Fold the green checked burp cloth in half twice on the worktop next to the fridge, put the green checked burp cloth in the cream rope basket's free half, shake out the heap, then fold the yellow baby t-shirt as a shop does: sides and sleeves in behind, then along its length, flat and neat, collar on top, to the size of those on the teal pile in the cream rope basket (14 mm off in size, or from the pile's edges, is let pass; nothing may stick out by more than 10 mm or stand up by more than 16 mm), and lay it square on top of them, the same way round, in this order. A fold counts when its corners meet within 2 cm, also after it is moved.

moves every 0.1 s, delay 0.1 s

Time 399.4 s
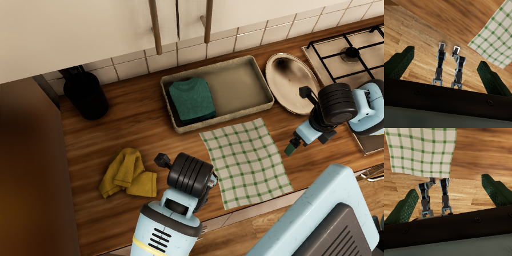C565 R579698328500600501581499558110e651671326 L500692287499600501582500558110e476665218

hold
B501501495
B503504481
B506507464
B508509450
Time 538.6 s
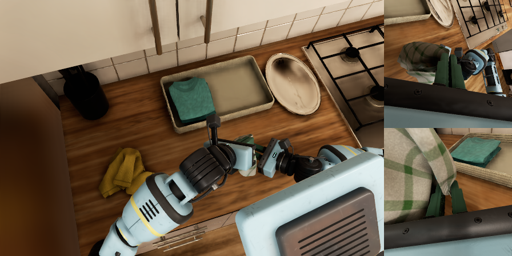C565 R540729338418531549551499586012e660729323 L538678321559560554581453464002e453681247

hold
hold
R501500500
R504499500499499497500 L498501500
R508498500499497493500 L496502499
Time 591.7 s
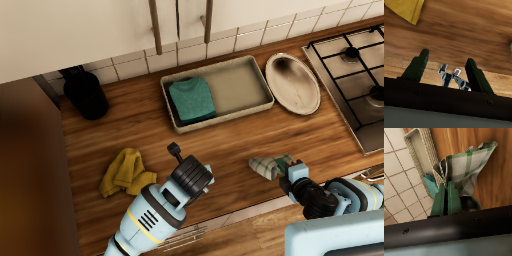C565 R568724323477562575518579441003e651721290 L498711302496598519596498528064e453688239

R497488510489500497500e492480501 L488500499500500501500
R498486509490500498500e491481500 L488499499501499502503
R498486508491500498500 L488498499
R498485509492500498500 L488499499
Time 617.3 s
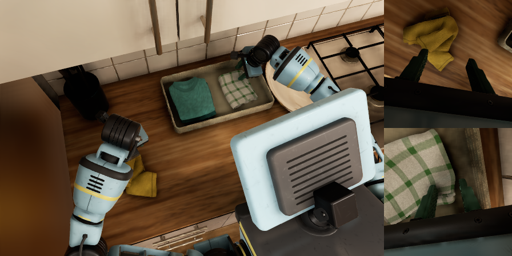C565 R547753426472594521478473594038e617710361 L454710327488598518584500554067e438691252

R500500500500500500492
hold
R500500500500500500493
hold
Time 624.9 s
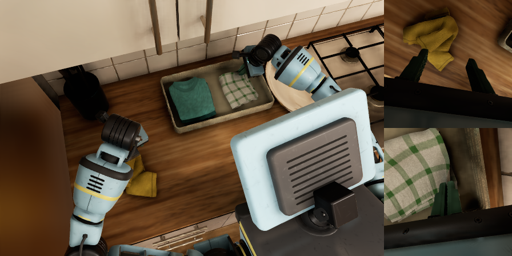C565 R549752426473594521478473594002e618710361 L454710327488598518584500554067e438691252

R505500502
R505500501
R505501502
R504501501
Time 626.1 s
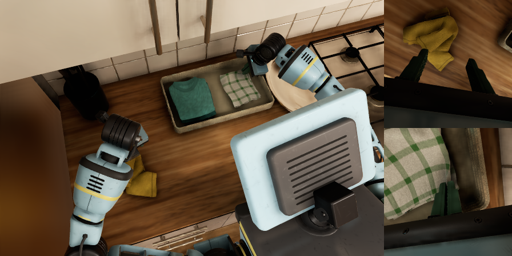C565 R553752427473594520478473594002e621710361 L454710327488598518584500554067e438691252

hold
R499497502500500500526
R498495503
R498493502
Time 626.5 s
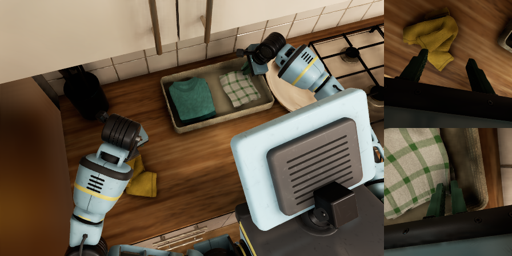C565 R553752428473594520478473594012e621710361 L454710327488598518584500554067e438691252

R499492501
R501492500
R501492500
R502492500
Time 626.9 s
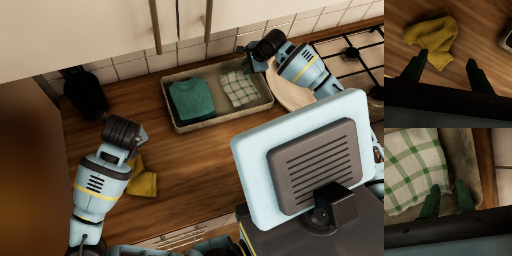C565 R552748428473594520477474594028e619708361 L454710327488598518584500554067e438691252

R502492499
R502492498
R503492497500500500496
R506493493499500498500
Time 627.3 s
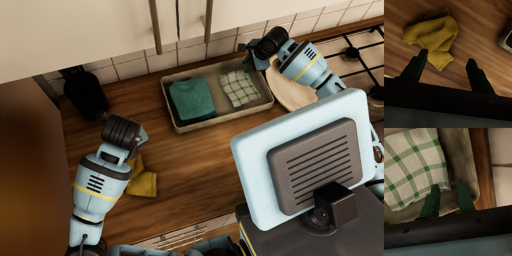C565 R553745428473594520478473594028e620707361 L454710327488598518584500554067e438691252

R510494489498500496492
R514494483497500494492
R516495479496500493492
R516497478496499493493e516493502
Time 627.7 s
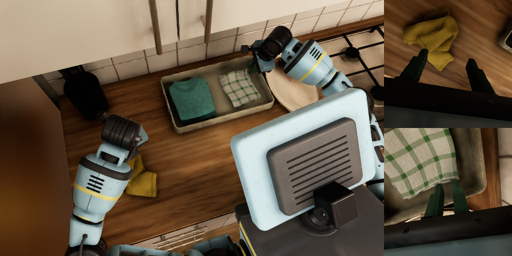C565 R557742423478596518476477594016e625705362 L454710327488598518584500554067e438691252

R516500478495499492496
R514503478495499493500
R513507478496499493497
R511509480497500494500
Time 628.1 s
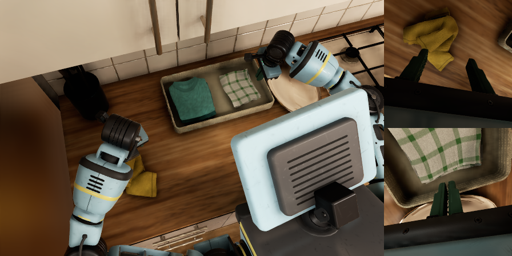C565 R565742412490599511473487595000e632704362 L454710327488598518584500554067e438691251

R509510483497500495500
R507510487497500496500
R504508491498500497500
R502504495
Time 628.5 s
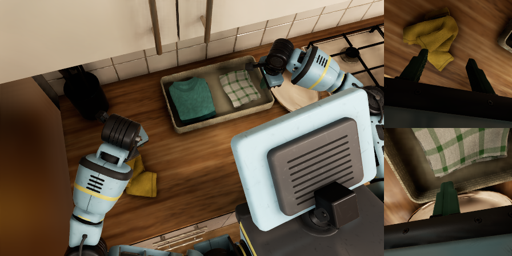C565 R569746405497600507472492596000e636705363 L454710327488598518584500554067e438691251

hold
R500500500
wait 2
R500503501
R500507501
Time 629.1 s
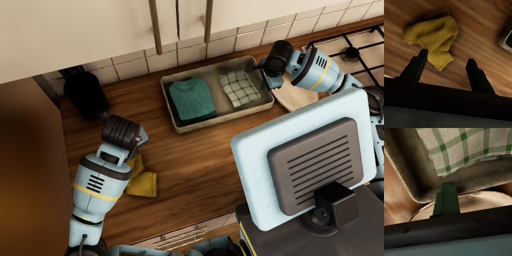C565 R569747405498600507472493596000e636706363 L454710327488598518584500554067e438691251

R500511501500499500500
R500513501
R501513501
R501511500499500500500e500502501
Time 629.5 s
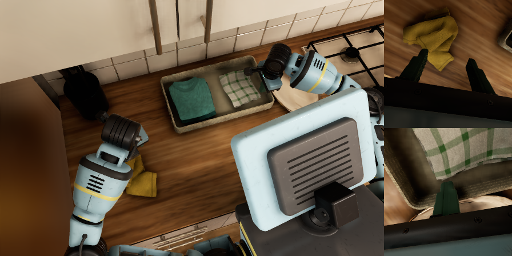C565 R569752405498600507471493595000e636708363 L454710327488598518584500554067e438691251

R500508500
R500505501
hold
R500501500
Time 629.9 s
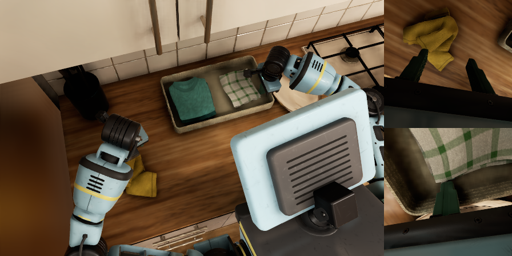C565 R569755405498600506471494595000e637709363 L454710327488598518584500554067e438691252

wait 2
R500501500
hold
R500501500
R500501500
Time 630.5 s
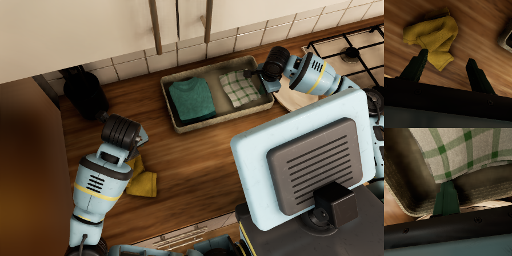C565 R569756405498600506471494595000e637710363 L454710327488598518584500554067e438691252

hold
R500501500
R500501500
R500501500
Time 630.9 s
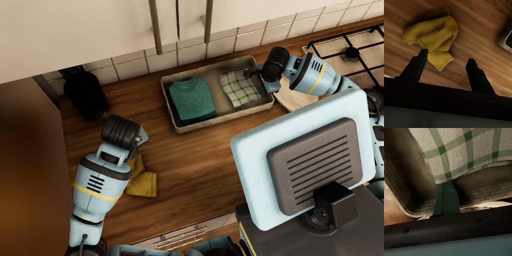C565 R569756405498600506471494595000e637710363 L454710327488598518584500554067e438691252

R500501500
R499501500
R499501499
R498501499
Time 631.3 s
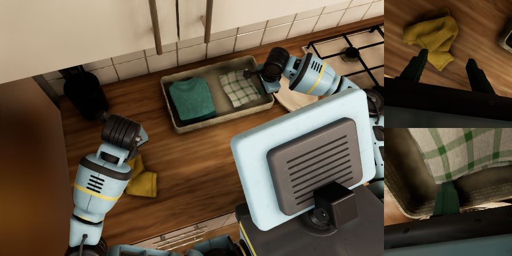C565 R569757405498600506471494595000e637710363 L454710327488598518584500554067e438691252

R497501499
R497501498
R497501498
R498501499
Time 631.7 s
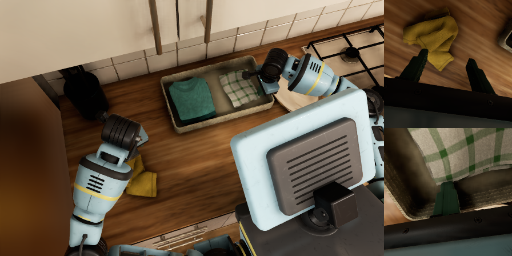C565 R568757405498600506471494596000e636710363 L454710327488598518584500554067e438691252

R498501499
R498502499
hold
hold
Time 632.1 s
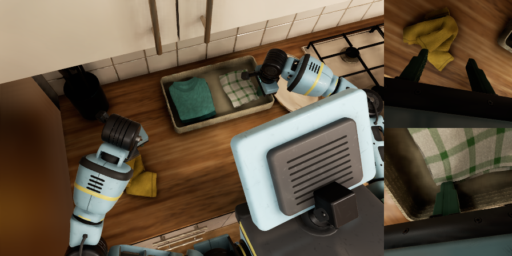C565 R567757404498600506471493595000e635710363 L454710327488598518584500554067e438691252

hold
R499498500
R499494500
R500489500501500500500
R501486500501500500510
R501485500500500500508
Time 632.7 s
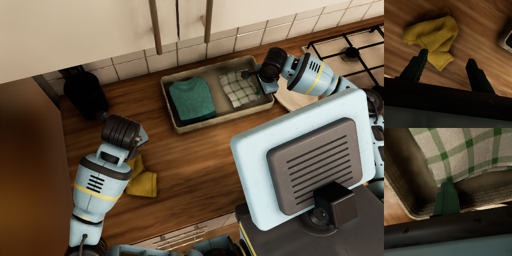C565 R567755404498600507471493595000e635709363 L454710327488598518584500554067e438691252

R501484499500500500504
R501484499
R501485500500500500515
R501486499
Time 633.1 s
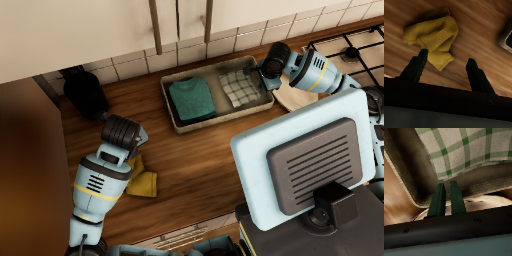C565 R567748404498600507471493595010e635706363 L454710327488598518584500554067e438691252

R500485499500500500518
R499485499
R498486498500500500517
R498487498
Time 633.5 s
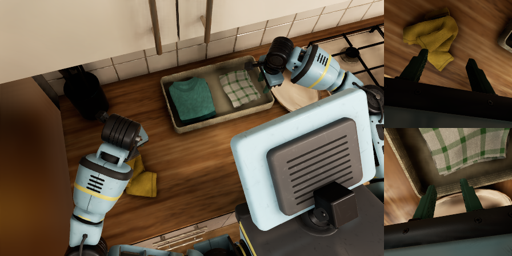C565 R567741403498600507471493595041e634703363 L454710327488598518584500554067e438691252

R498488498500500500506
R498491498
R498495499
R499498500
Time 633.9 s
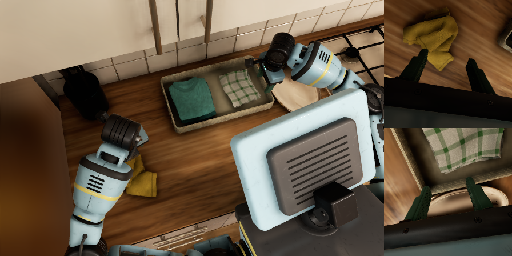C565 R566736403498600507471493595060e633701362 L454710327488598518584500554067e438691252

hold
hold
R502504501500500500492
R504509503e504501501
R505515504500500500492
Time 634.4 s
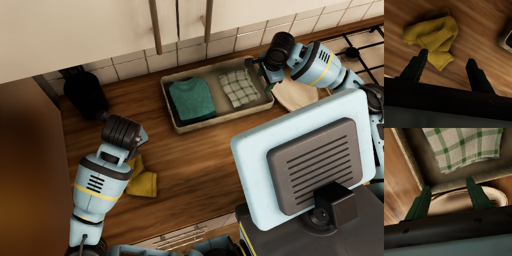C565 R566736403498600507471493595060e633701362 L454710327488598518584500554067e438691252

R506518504500500500492
R506520504
R504520504499501500492
R502520503
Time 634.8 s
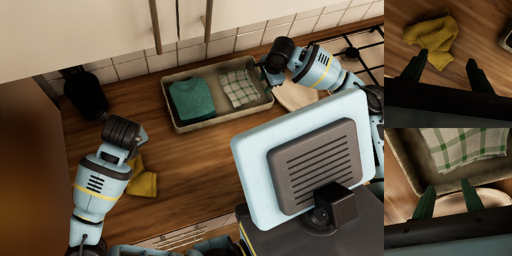C565 R569743404498600507471493595044e636704363 L454710327488598518584500554067e438691252

R501520502500500500492
R500518501
R500516501500500500492
R500511501
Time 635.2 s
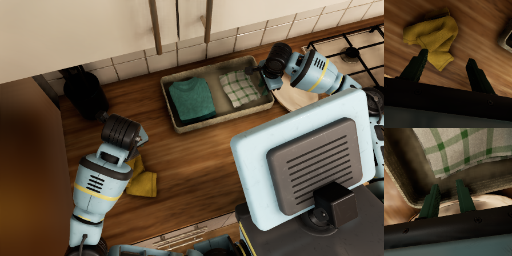C565 R569752405498600506471494596028e637709363 L454710327488598518584500554067e438691252

R500508500500500500492
R500504500
R500501500500500500495
hold
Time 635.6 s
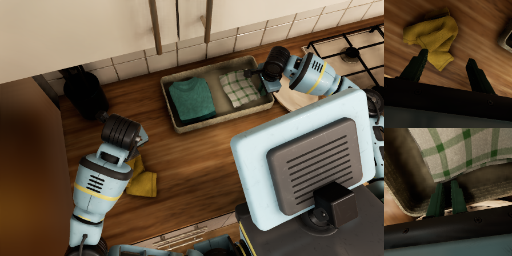C565 R569756406498600506471493596013e637711363 L454710327488598518584500554067e438691252

R500500500500500500497
hold
hold
R500501500
hold
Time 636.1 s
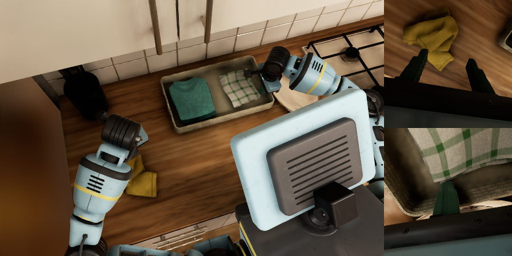C565 R569756406498600506471493596000e637711363 L454710327488598518584500554067e438691252

R500501500
R500501500
R500501499
R500501499
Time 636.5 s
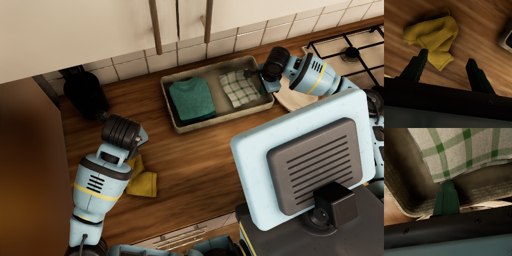C565 R569756406498600506471493596000e637711363 L454710327488598518584500554067e438691252

R499501499
R497502499
R496502498
R496501497
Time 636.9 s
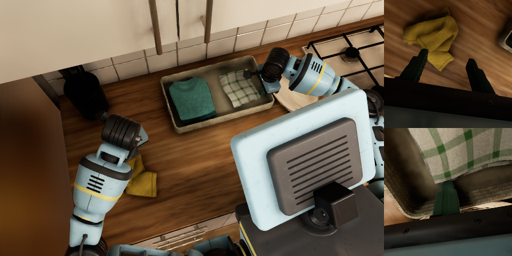C565 R569757405498600506471493596000e637711363 L454710327488598518584500554067e438691252

R497501497
R497501498
R496501498
R496502497
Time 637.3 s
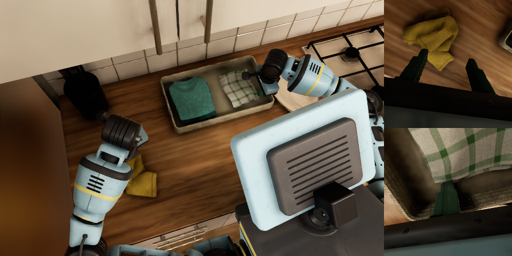C565 R567757404498600506471493596000e636711363 L454710327488598518584500554067e438691252

R496501497
R496501498
R497501498
R498501499
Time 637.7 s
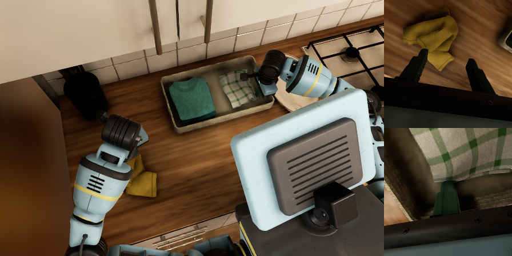C565 R566757403498600506471493596000e635712363 L454710327488598518584500554067e438691252

hold
hold
hold
R500498500
R500494500
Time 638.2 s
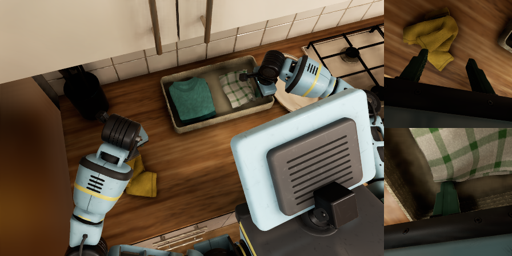C565 R565757403498600506471493596000e634712363 L454710327488598518584500554067e438691252

R500488500
R500485500501500500508
R500485500
R501485500500500500509
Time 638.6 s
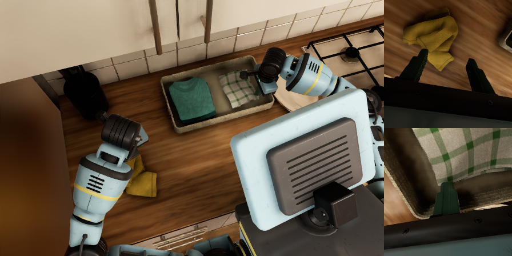C565 R565753403498600507471493596000e634710363 L454710327488598518584500554067e438691252

R501485501
R501485501500500500515
R500485500
R501485500500500500518
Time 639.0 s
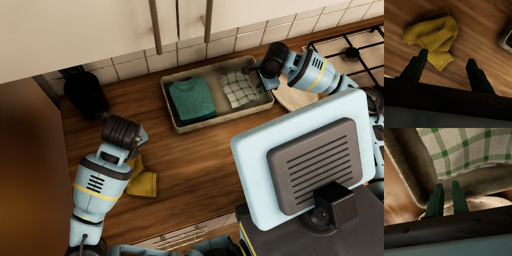C565 R566746403498600507471493596022e634706363 L454710327488598518584500554067e438691252

R501485500
R501485500500500500516
R500486499
R500489499500500500506
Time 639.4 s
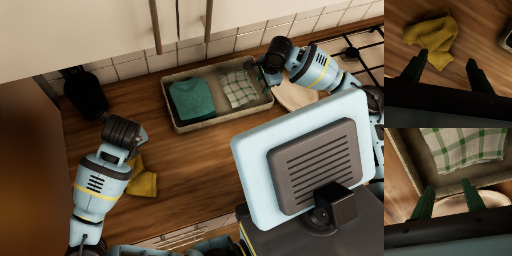C565 R566740403498600507471493596054e633703363 L454710327488598518584500554067e438691252

R501492499
R501494500
hold
R500499500
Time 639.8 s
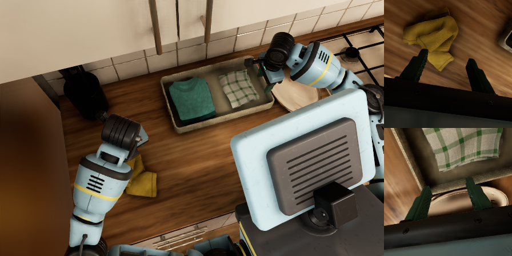C565 R566736403498600507471493596060e633701362 L454710327488598518584500554067e438691252

hold
hold
B496500500
B485500500
B470501500
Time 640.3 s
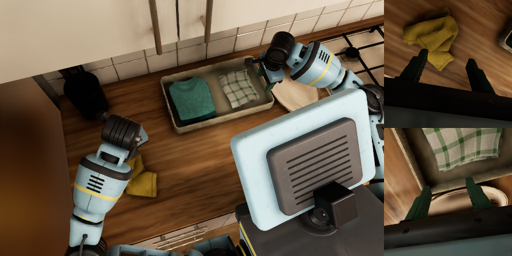C565 R566736402498600507471493596060e633701362 L454710327488598518584500554067e438691251

B456501500
B447501499
B444502499
B448502500
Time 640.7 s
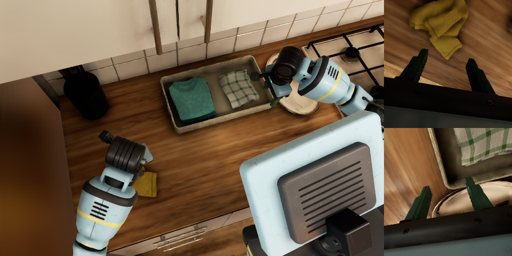C565 R570736389498600507471493596060e637701345 L458710313488598517584500554067e443691235

B456501500
B468500500
B484500500
hold
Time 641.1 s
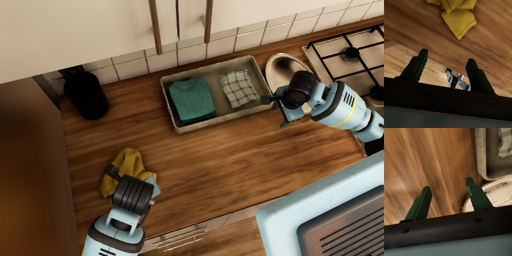C565 R577735365498600507471492596060e643701326 L464710290488598518584500554067e448691215

hold
hold
hold
hold
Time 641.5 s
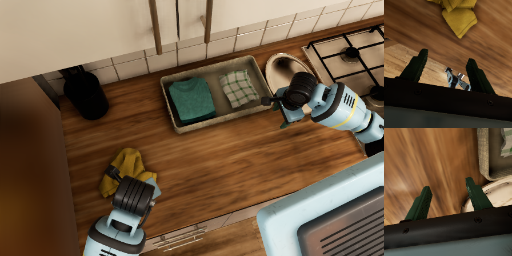C565 R577736366498600507472493596060e643701325 L464710291488598517584500554067e448691215

hold
hold
R501498498499501502500 L499504504499496499500
R503496494498501504500 L499509507499492499500
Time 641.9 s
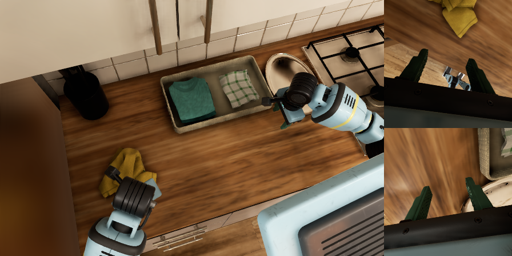C565 R577735366498600507471493596060e643701325 L464710290488598518584500554067e448691215

R504495492497501505500 L499514511499489499500
R504494490496502506500 L499516514498487498500
R504492489496503507500 L498518515498485497500
R504492489496503507500 L498518515498484498500
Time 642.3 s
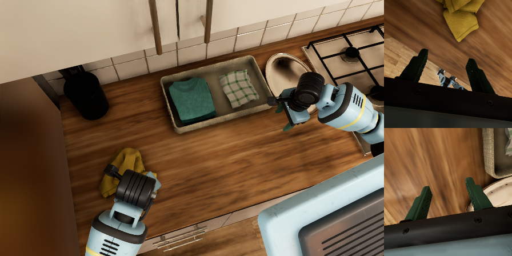C565 R578734363492600504473494596060e648702325 L464714294488598514576500565067e449691219

R504492489496502507500 L498518514498485498500
R505492489495502507500 L498519513498485497500
R505492490496502508500 L498519512498485497500
R504492490497502508500 L498520512498485498500
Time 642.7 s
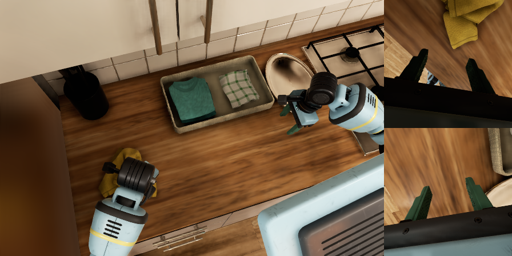C565 R580729357480598497478498598060e655704325 L463724301490599508557499582067e450692225

R504491490497502507500 L498520512499485498500e503500511
R504491490498503507497 L498520511499485497500
R504491490498503508500 L498519511499485497500
R504491490498502508500 L498520510500485497500
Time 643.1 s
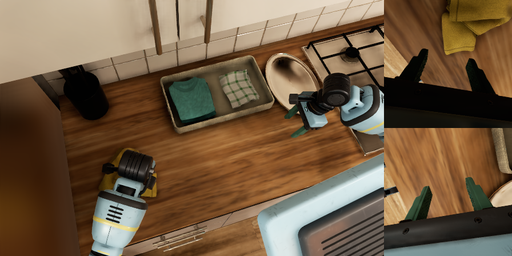C565 R582726353469595495482500598059e663706325 L462732306493600503536500593067e451693230

R504491490499502508500 L498521510500485497500
R504491490499503508500 L499521510499485497500
R504492492499503507500 L499519509499486498500
R504493493499502506500e514500496 L499517507500488498500
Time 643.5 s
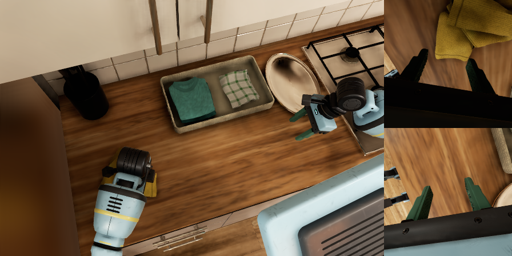C565 R584722349459591494485499599057e670708323 L461740310497600501517500599067e452696234

R502494494499501504500 L499513505500491498500
R501496496499501503500 L499509503500494499500
L499504502
L500501501
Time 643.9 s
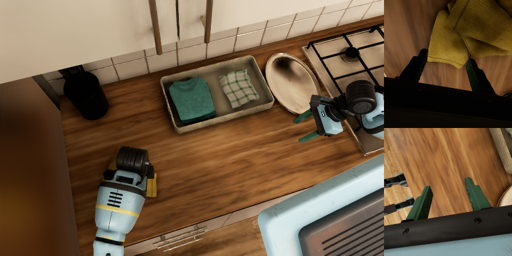C565 R585719346451587494488500599057e675709322 L461747313500600500499500600067e452698236

R500499500
hold
hold
hold
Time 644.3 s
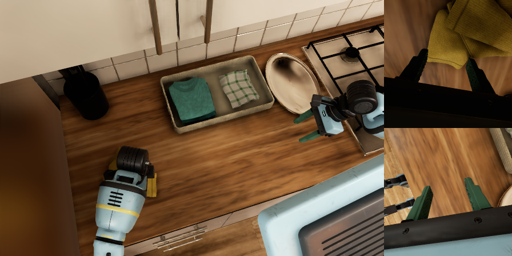C565 R585719346451587494488500599057e675709322 L461748313500600500499500600067e452698237

L501503500
L501506499500500500497
L502510499
L503512500
L504512500
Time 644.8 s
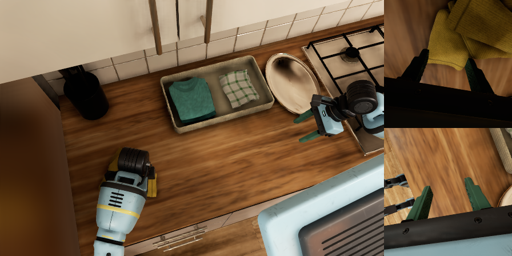C565 R585719346451587494488500599057e675709322 L461750313500600500499500600064e452699236

L503512499500500499500
L503511499
L503510500
L502507500
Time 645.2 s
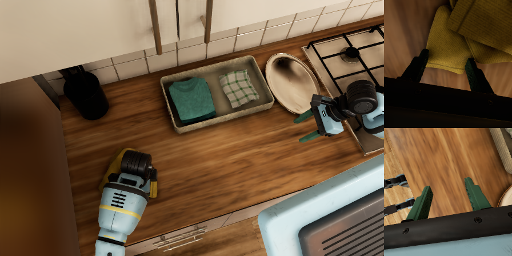C565 R585719346451587494488500599057e675709322 L463755313501600500499500600064e452701236

L501505500500500500497
hold
L500501500
hold
